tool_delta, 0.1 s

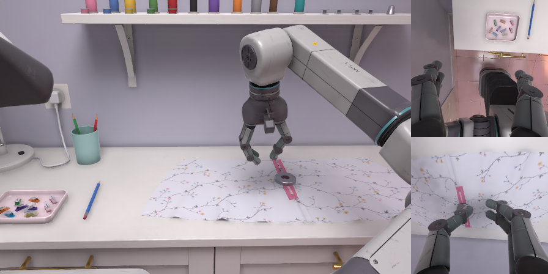R 134 313 649, 11 98 17, -99 11 -1, 21, tips 0 -20 146, 12 19 146, -12 19 147. L -498 176 463, 0 98 18, 100 0 2, 126, tips 0 75 145, 12 -74 147, -12 -74 147. Camera 433, 0 38 92, 100 0 0

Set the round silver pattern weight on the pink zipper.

R503502498500500500501t500500500i500501500m500500500 L500500500500500500500
